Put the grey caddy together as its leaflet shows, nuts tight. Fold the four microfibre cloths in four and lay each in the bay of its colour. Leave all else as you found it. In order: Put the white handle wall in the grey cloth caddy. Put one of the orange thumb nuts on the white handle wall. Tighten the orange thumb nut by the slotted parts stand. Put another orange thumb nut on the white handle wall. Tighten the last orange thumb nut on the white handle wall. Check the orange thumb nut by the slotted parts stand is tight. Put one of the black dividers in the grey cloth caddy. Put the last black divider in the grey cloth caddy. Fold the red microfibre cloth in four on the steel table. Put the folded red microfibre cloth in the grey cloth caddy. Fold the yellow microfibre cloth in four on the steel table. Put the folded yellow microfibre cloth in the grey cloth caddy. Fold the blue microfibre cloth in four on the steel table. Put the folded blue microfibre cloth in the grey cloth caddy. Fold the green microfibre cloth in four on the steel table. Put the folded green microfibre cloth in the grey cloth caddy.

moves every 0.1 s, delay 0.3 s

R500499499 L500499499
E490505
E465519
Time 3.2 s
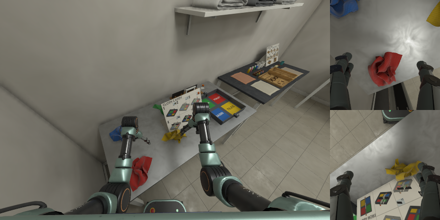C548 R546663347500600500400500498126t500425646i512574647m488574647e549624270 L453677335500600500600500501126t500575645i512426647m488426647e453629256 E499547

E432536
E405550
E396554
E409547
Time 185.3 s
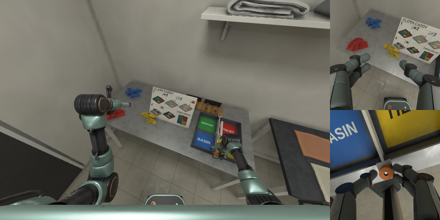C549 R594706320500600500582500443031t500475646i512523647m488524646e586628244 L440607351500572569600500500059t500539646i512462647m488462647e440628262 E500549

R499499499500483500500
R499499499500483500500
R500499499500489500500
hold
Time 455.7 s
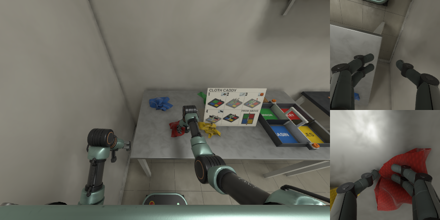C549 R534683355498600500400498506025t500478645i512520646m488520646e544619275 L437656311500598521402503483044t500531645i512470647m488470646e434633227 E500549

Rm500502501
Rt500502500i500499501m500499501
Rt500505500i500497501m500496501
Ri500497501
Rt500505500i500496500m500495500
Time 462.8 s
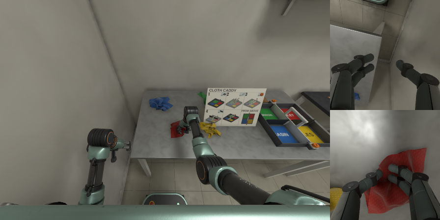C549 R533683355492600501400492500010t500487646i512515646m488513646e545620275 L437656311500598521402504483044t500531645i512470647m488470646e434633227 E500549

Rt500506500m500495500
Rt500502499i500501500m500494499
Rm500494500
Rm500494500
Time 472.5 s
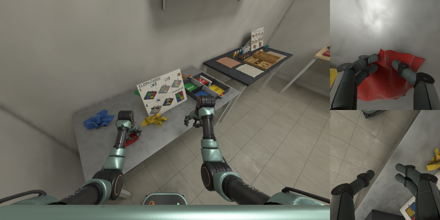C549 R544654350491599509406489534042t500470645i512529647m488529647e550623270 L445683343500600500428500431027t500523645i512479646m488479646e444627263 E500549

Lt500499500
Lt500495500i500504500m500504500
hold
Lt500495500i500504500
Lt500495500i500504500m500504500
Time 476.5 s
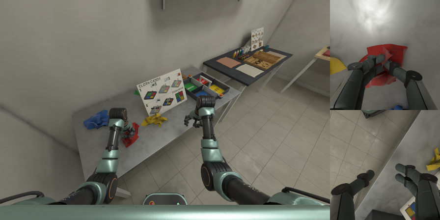C549 R544654350491599509406489534042t500470645i512529647m488529647e550623270 L437669338500600500428500431000t500506646i512493647m488493647e436628260 E500549

L477496484
L477498484
L477498485
L481497488
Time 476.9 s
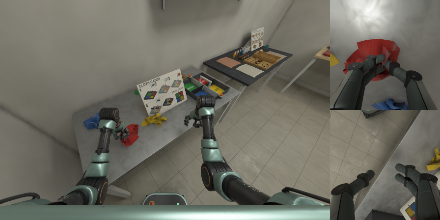C549 R544654350491599509406489534042t500470645i512529647m488529647e550623270 L429665332500600500428500431000t500506646i512493647m488493647e426629255 E500549

L486498490
L493498494500499501500
L497499497
hold
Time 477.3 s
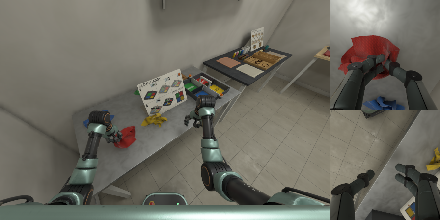C549 R545654350491599509406489534042t500470645i512529647m488529647e550623270 L421665328500600500428500431000t500506646i512493647m488493647e418628251 E500549

hold
L499499498503501496500
L498499497506501493500
L496499496510500490500
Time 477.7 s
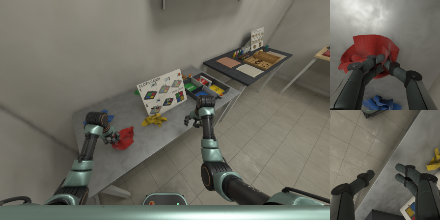C549 R544654350491599509406489534042t500470645i512529647m488529647e550623270 L419664326499600500429500430000t500506646i512493647m488493647e415627250 E500549

L495499495512500487500
L495498495512500486500
L496498496512500486500
L497498496512500486500
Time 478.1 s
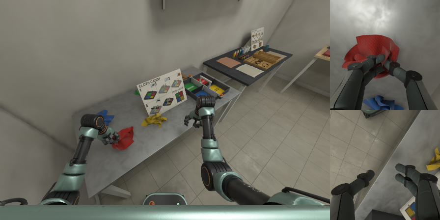C549 R544654350491599509406489534042t500470645i512529647m488529647e550623270 L418664326510599510429514431000t500506646i512493647m488493647e402623241 E500549

L496499495512500486500
L496498495513500486500
L496498496513500486500
L496499496513500486500
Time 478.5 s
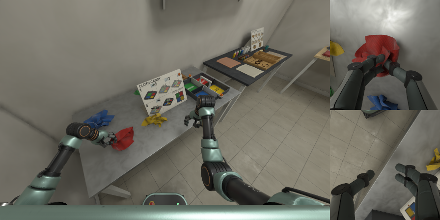C549 R545654350491599509406489534042t500470645i512529647m488529647e550623270 L417664325526594524433535435000t500506646i512493647m488493647e390615233 E500549

L496499496512500487500
L497499496510500489500
L498499497508500491500
hold
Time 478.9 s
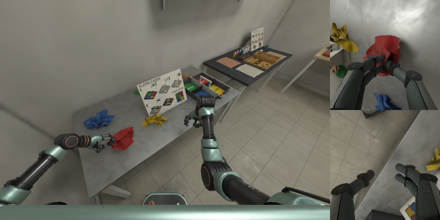C549 R545654350491599509406489534042t500470645i512529647m488529647e550623270 L415664324545579541443561444000t500506646i512493647m488493647e375598223 E500549

L500499499
L501499499501500500500
hold
hold
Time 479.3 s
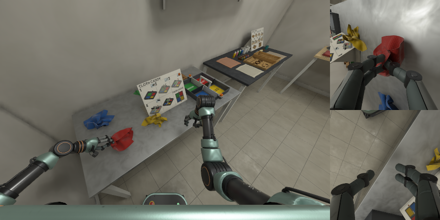C549 R545654350491599509406489534042t500470645i512529647m488529647e551623270 L415663323553571547450571450000t500506646i512493647m488493647e374595221 E500549

hold
hold
L501498499
hold
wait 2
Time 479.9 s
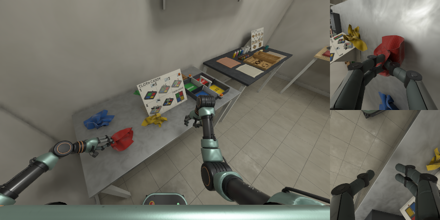C549 R545654350491599509406489534042t500470645i512529647m488529647e550623270 L415663323553570548450571451000t500506646i512493647m488493647e374595221 E500549

L502499499
L502499500 B500500501
L503499501500501500500 B500500502
L503498502 B499500504
L505498503500501500500 B499500505
L506498504500501500500 B499500507
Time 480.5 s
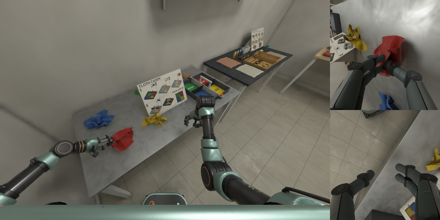C549 R545654350491599509406489534042t500470645i512529647m488529647e550623270 L415663324553570547450571451000t500506646i512493647m488493647e374596221 E500549

L506499504500502500500 B499499508
L507499506500502500500 B499499509
L508499507500502500500 B498499510
L510498507501502500500 B498500512
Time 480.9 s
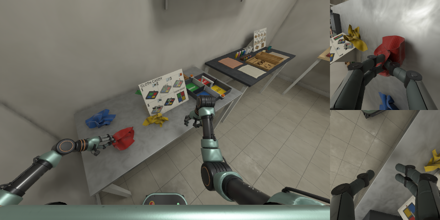C549 R545654350491599509406489534042t500470645i512529647m488529647e550623270 L417663326554570546449571452000t500506646i512493647m488493647e377600222 E500549

L510499508501503500500 B498500513
L511499508500503500500 B498500514
L512499510500503501500 B498499515
L513499510500503501500 B498499516
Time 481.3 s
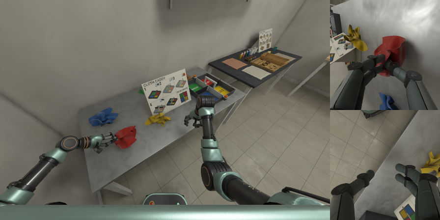C549 R545654350491599509406489534042t500470645i512529647m488529647e550623270 L420663329556570545447571454000t500506646i512493647m488493647e381606225 E500549

L514498511500503500500 B498499517
L515498511500503500500 B497499518
L516499511500504500500 B497499520
L516499511500504500500 B497499520
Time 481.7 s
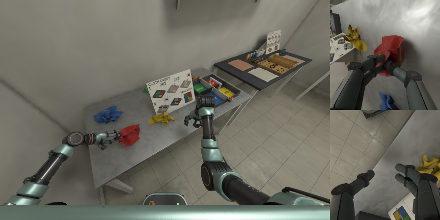C549 R545654350491599509406489534042t500470645i512529647m488529647e550623270 L425663333557570542445571456000t500506646i512493647m488493647e388613229 E500549

L517499512500504500500 B497500521
L518499513500504500500 B496499522
L520498513500505500500 B496499523
L520498513500505501500 B497499523
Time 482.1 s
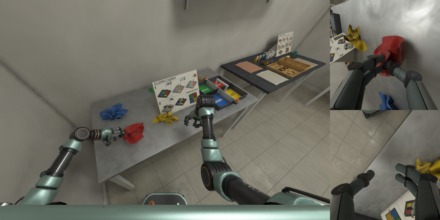C549 R545654350491599509406489534042t500470645i512529647m488529647e551623270 L431663338559570539443571459000t500506646i512493647m488493647e394618235 E500549

L521498513500504501500 B497499524
L521499513500504500500 B496499525
L521499512500505500500 B496499524
L523499512500505500500 B496499525
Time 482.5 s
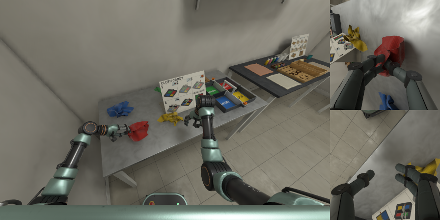C549 R544654350491599509406489534042t500470645i512529647m488529647e550623270 L440663344562571535440571463000t500506646i512493647m488493647e405624244 E500549

L523499513500505500500 B496499526
L524499513500505500500 B496499527
L523498511501505500500 B497499526
L523499511500505500500 B496499526
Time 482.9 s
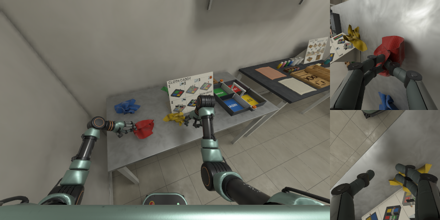C549 R545654350491599509406489534042t500470645i512529647m488529647e550623270 L449663350564570530438571467000t500506646i512493647m488493647e414626252 E500549

L524499511500505500500 B496499526
L525498511500505500500 B496499526
L525498510500505501500 B496499527
L525499510500505501500 B496499526
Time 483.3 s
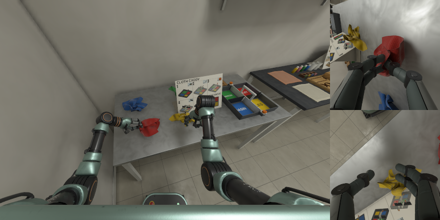C549 R544654350491599509406489534042t500470645i512529647m488529647e550623270 L458663354567570526436571471000t500506646i512493647m488493647e423626260 E500549

L525499509500505500500 B496498526
L525499508501505500500 B496498526
L524499508501505500500 B496499526
L525498507500505500500 B496499526
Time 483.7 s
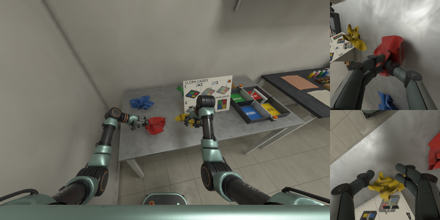C549 R545654350491599509406489534042t500470645i512529647m488529647e550623270 L468663359568570520434571476000t500506646i512493647m488493647e432625267 E500549

L523498507500505500500 B497499525
L523499507500505500500 B497499524
L523499506500505500500 B497499523
L522499505500504500500 B496499523
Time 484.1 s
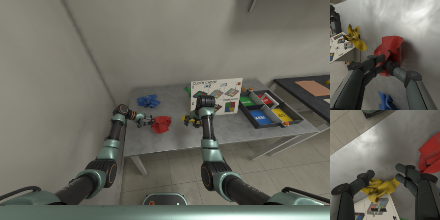C549 R544654350491599509406489534042t500470645i512529647m488529647e550623270 L478663362569570516432571481000t500506646i512493647m488493647e439622273 E500549

L522498504500504500500 B496499523
L521498503501504500500 B497499522
L520499503501504500500 B497499520
L520499504500504500500 B497499519
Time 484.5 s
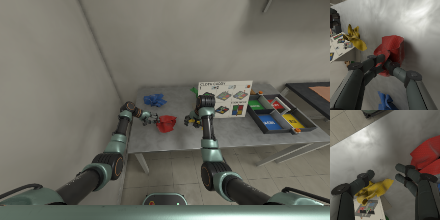C549 R544654350491599509406489534042t500470645i512529647m488529647e550623270 L487663365570570511431571486000t500506646i512493647m488493647e444618278 E500549

L519499503500504500500 B497500519
L518498502500503500500 B498500518
L516499501500503500500 B498499518
L515498501500503500500 B497499516
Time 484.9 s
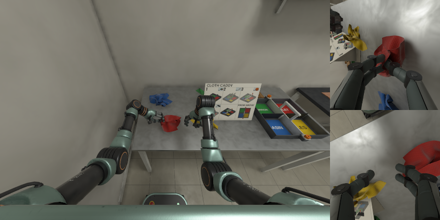C549 R544654350491599509406489534042t500470645i512529647m488529647e550623270 L495663366571570507431571490000t500506646i512493647m488493647e449615283 E500549

L515499501500503501500 B497499515
L514498501500502501500 B498500513
L512498500500502500500 B499499512
L510499500500502500500 B498500511
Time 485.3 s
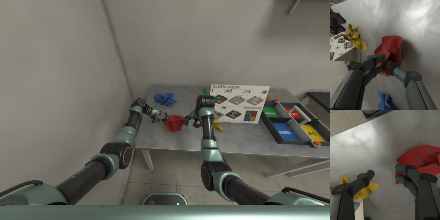C549 R544654350491599509406489534042t500470645i512529647m488529647e550623269 L502663367571570504430571492000t500506646i512493647m488493647e452612286 E500549

L509499500501502500500 B498499510
L509498500501502500500 B499500509
L507498499 B499499508
L506499499500501500500 B499500506
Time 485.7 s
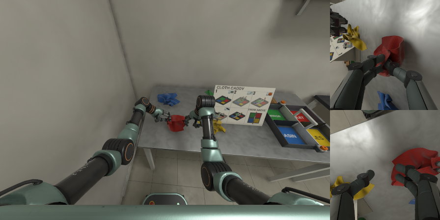C549 R544654350491599509406489534042t500470645i512529647m488529647e550623269 L507663368571571502430571495000t500506646i512493647m488493647e454608288 E500549

L504499499500501500500 B499500504
B500500503
L501499499
hold
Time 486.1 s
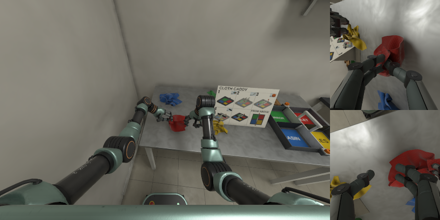C549 R544654350491599509407489534042t500470645i512529647m488529647e550623270 L509663368571570501430571496000t500506646i512493647m488493647e456606290 E500549

hold
hold
R495512509497505502500
R490525520494509504500
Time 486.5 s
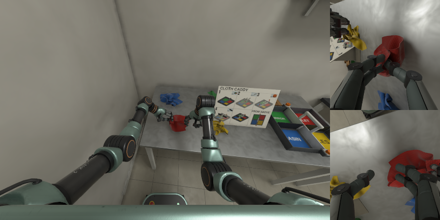C549 R544654350491599509407489534042t500470645i512529647m488529647e550623270 L510663368571570501430571497000t500506646i512493647m488493647e456606290 E500549

R487533525493510503500
R485533522495508501500
R481534517496505497500
R479531512497502494500
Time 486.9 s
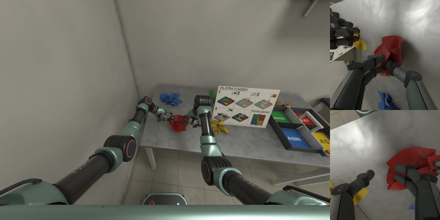C549 R542661355489599504410488541042t500470645i512529647m488529647e550621274 L510663368571571501430571497000t500506646i512493647m488493647e456606291 E500549

R484519506499500495500
hold
hold
hold
